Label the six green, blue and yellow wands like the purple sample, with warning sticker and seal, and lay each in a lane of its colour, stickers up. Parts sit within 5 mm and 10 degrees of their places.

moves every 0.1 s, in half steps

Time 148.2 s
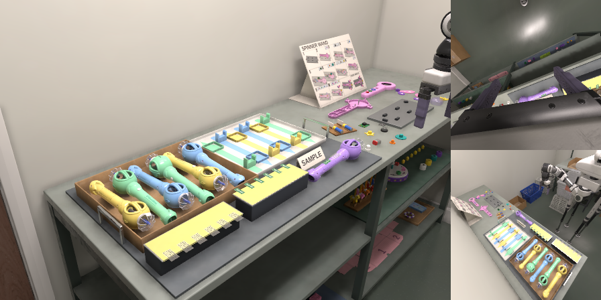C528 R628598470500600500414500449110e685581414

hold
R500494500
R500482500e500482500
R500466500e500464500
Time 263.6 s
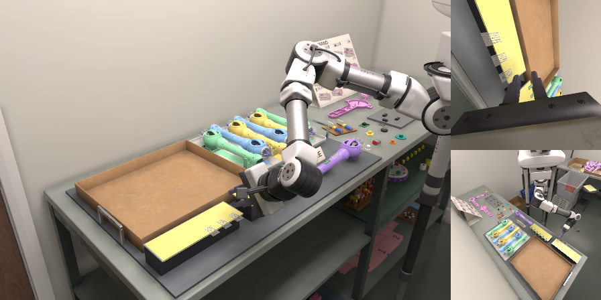C528 R503639446444558559460418542024e551569496

R479498382520498520500e483518354
R481512390518498518500e493526360
R483528408516498516500e505522372
R484548454e505524418
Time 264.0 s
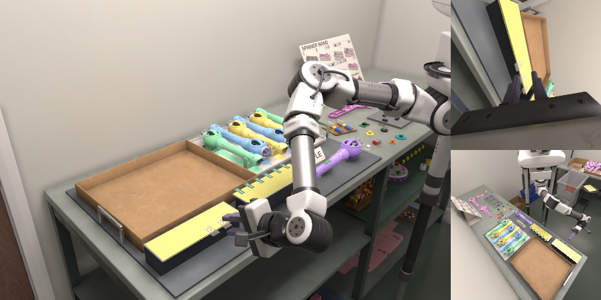C528 R499643424437543565470409530024e549574466

R482554496e498530472
R486536514500500500500
R494514508
hold
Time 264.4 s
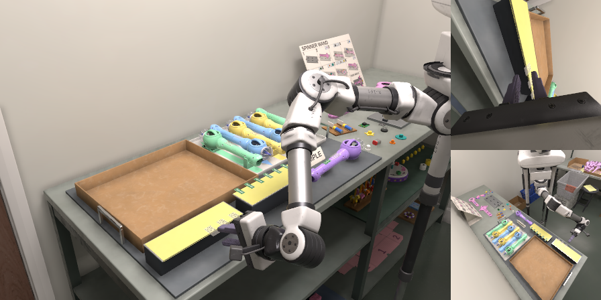C528 R497649426437542566471409530024e549578463

hold
hold
hold
hold
R496504504506498508500
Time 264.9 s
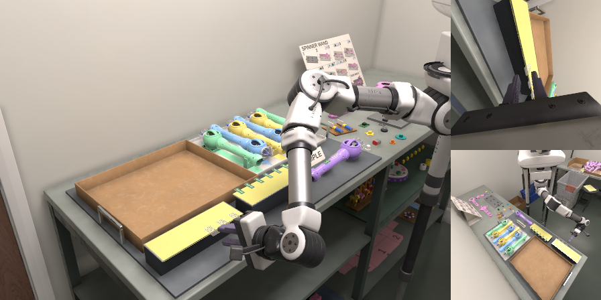C528 R497649426437542565471409530024e549578463

R490506510514498518500
R488508512520498522500
R486508514520498522500
R482506518516498518500
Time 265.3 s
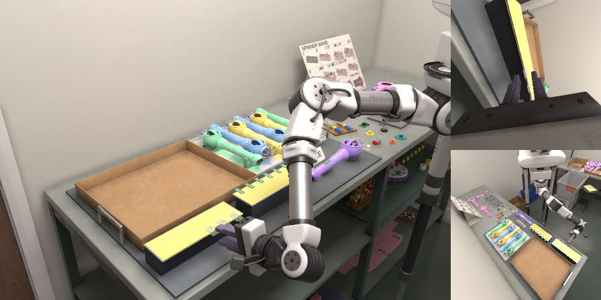C528 R494651428432525569483403518024e549582458

R482502518510500512500
R490502510
hold
R500500500
R500500500500500500476
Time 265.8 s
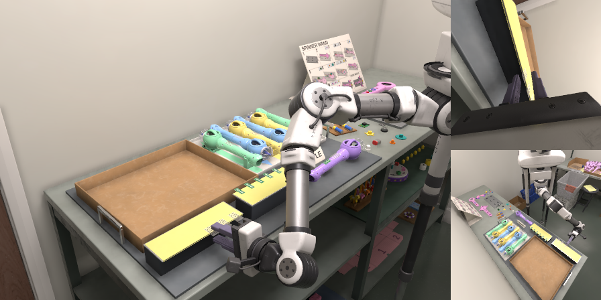C528 R492651431431518570489402514024e549583457

hold
hold
hold
hold
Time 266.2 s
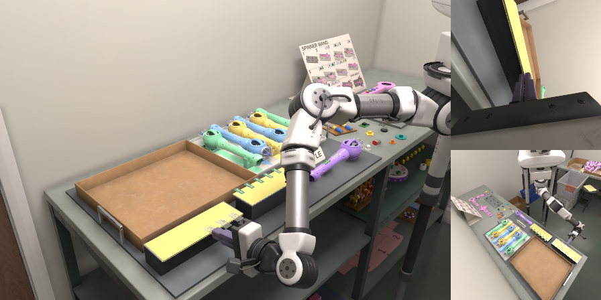C528 R492651431431518570489402514000e549584457

hold
hold
hold
R498482502496498494500
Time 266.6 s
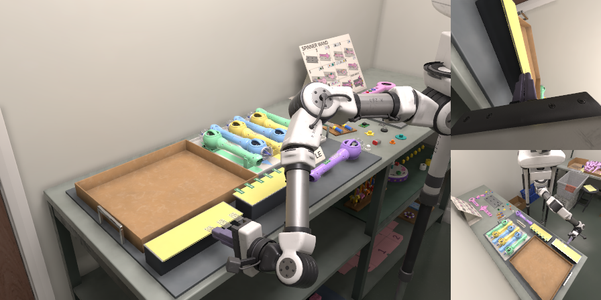C528 R492651431431518570488402514000e549583457

R496462504488500486500
R494448510470500470500
R494444514456502456500
R502442536456514460500
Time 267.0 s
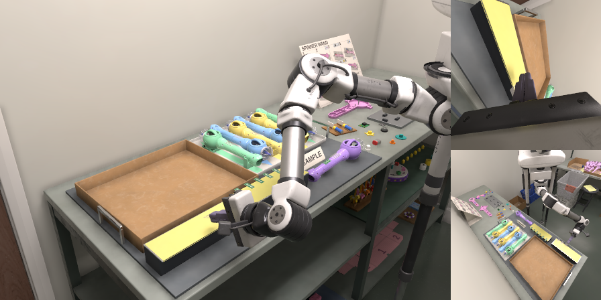C528 R491640433439549562467413537000e549571471

R516450560464532468500
R529476590464550472500
R537498614460564476500
R541508626458572480500
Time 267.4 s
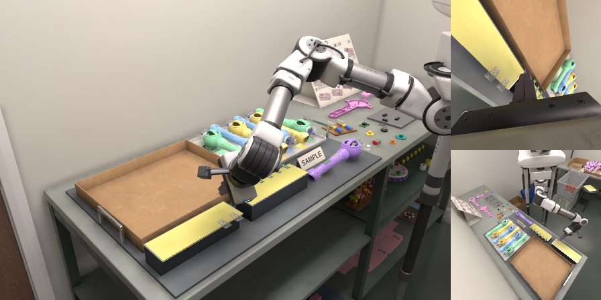C528 R497635450469573561470432567000e551565492

R541508624460574486500
R539506620464572492500
R539506620468572498500
R535504620472572502500
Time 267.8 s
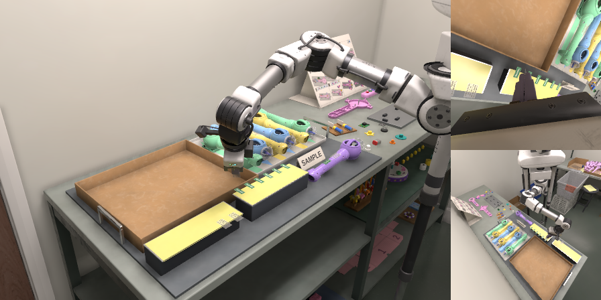C528 R506637479506591542516458589000e559566518

R533504620476572504500
R531502620482572506500
R531502620488572506500
R531500620492572506500
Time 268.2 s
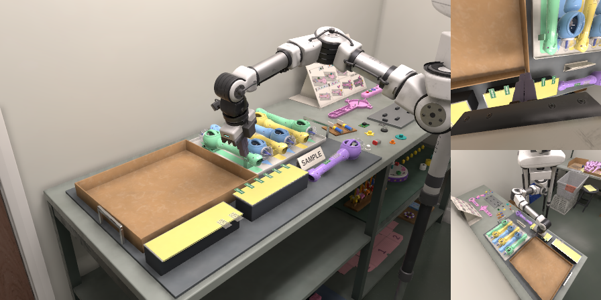C528 R513637505519596523562471573000e574567539

R529500620496572504500
R529500622498572502500
R529500620500572500500
R529500620502572496500
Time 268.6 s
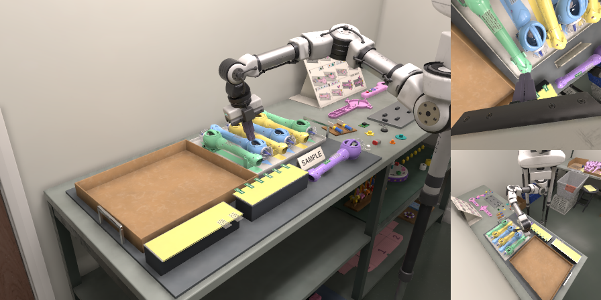C528 R520637531526596509591473531000e588567551

R529500620502570494500
R529500620502570494500
R529500620502572492500
R529500620500572492500
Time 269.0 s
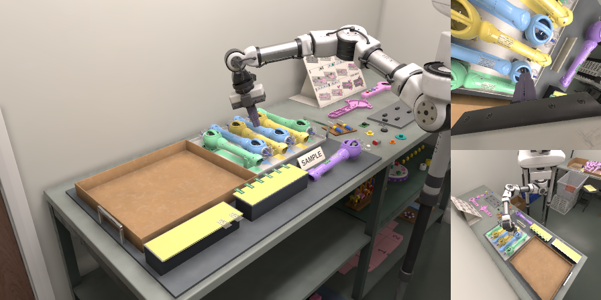C528 R526637557532595493592468480000e596569556

R527502620498570492500
R525500620498570494500
R523504614498568494500
R517522586498552496500
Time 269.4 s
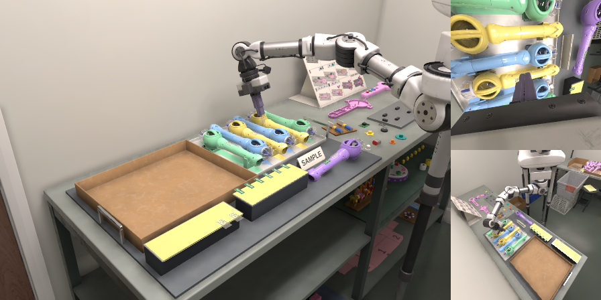C528 R531637579529593477573463442000e598575559

R510538552500532498500
R502530524502514500500
R500514508
hold
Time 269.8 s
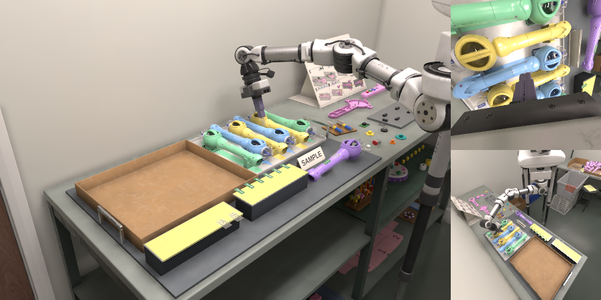C528 R533643586526593473563463432000e597580559

R500502498500500500500
hold
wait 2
R500508500
R500518502500498500526
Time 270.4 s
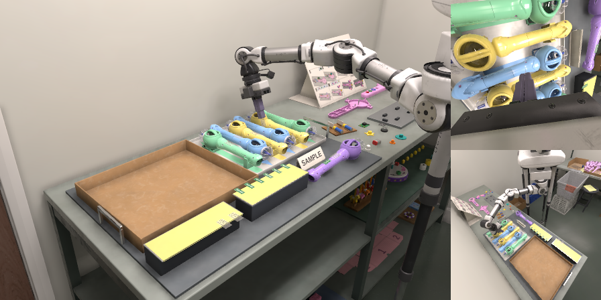C528 R533644586526593473563463432000e597580559

R500516502
hold
hold
hold
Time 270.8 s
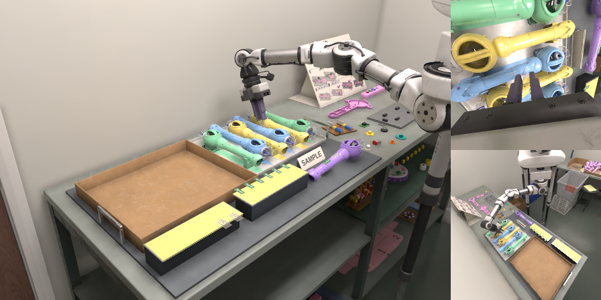C528 R533645586526593473564463433016e597581559

hold
R500500500502500502500
R498506502510500510500
R496514504520500520500
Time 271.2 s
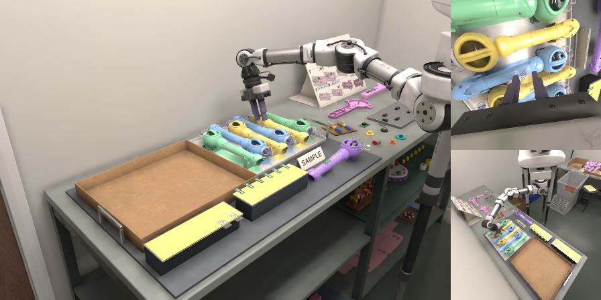C528 R532646586521595478565469431026e599580560

R496520506526500526500e576476523
R496520504528500528500
R498520500526500526500
R500516498520500520500
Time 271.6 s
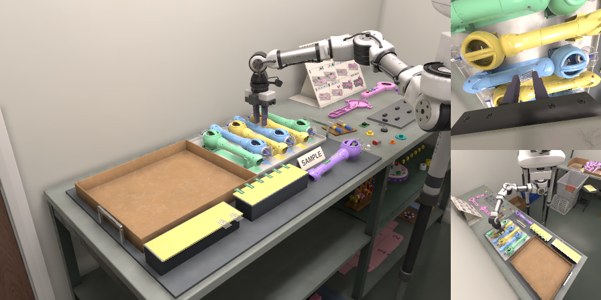C528 R532651587503600497569496427026e614575565

R500516500512500514500
R498516502506500508500
hold
R500506500
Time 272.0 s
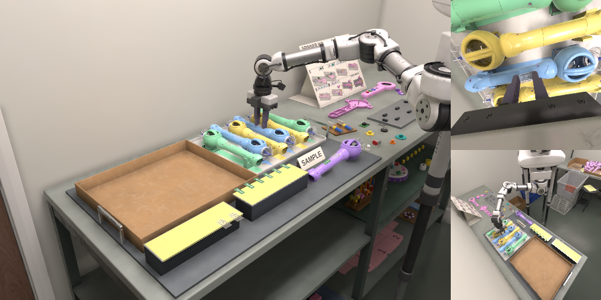C528 R532652587498600502569502427026e618574565

hold
hold
R498506502500500500505
R496506504
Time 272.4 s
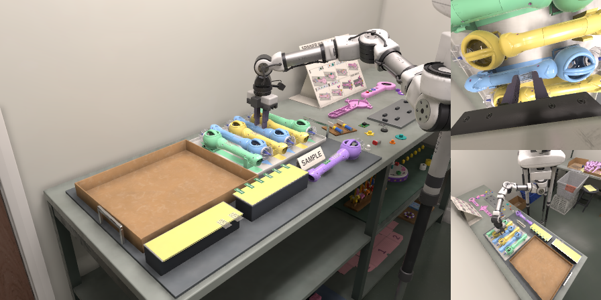C528 R532652587498600502569502427026e618574565

hold
hold
R498496502
R498488502
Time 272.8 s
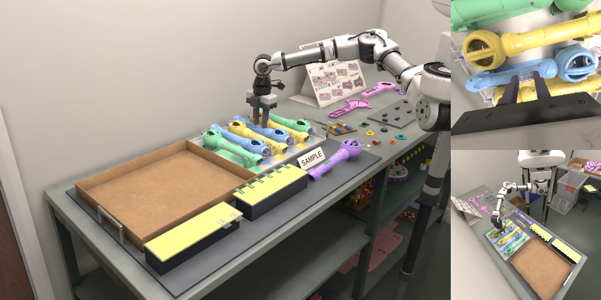C528 R531652588498600502569502427031e618574565

R494486506502500502500
R490490510504500504500
R490498510506500504500
R492504508504500504500
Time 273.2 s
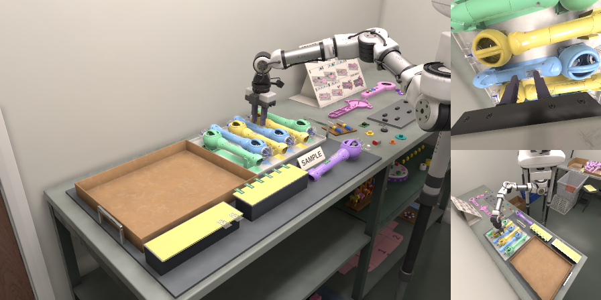C528 R529650589496600505569506428031e617573565

R496508504
R498510502
R498510500
R500510500
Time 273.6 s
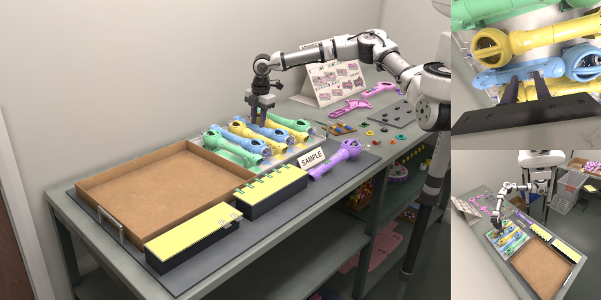C528 R529652590495600505569507428031e617574565

hold
hold
R500478500
R500454494500498498493
R498448460496478494500
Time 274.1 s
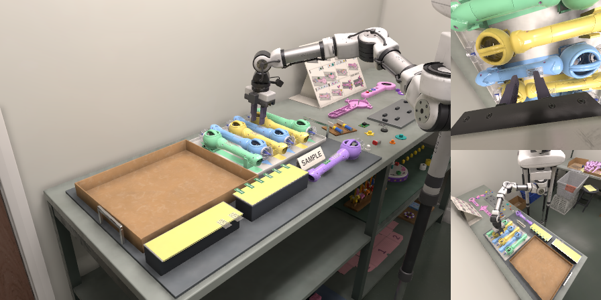C528 R529647589496600505569507428031e617571565

R495462418492456490500
R493480390490442486500
R493492380490434484500
R491498378492432484500
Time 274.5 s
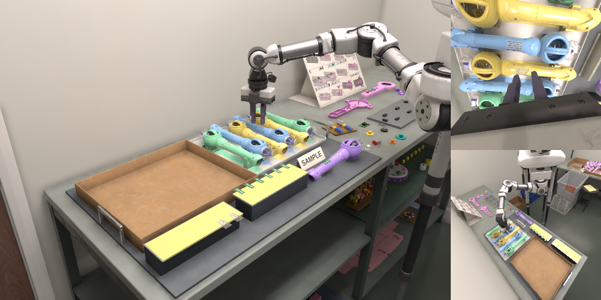C528 R528642568504600499592496460024e614568563

R491500378496432486500
R491500378498432488500
R491500380498432490500
R489500382500434490500
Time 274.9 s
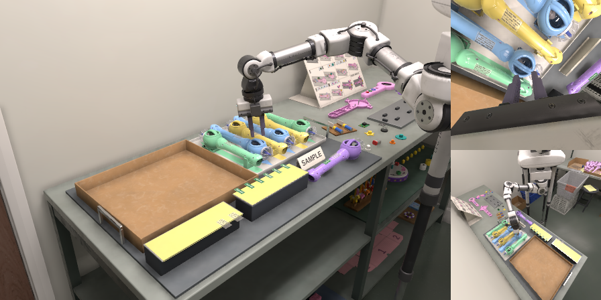C528 R525642542514599502599486510024e604566559

R489498382502434492500e442502474
R487498382502434494500
R487500384502432494500
R487500384504432492500
